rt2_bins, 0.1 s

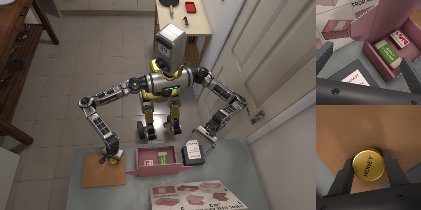R 423 -428 881, 20 -13 -97, -55 -84 0, 47. L 510 22 1071, 47 -65 -61, -81 -59 0, 110. Base. Camera 724 -302 2018, -47 18 -86, 24 97 6

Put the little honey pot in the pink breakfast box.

0 128 128 128 128 128 128 171 128 128 128 128 128 128 0 128 128 128
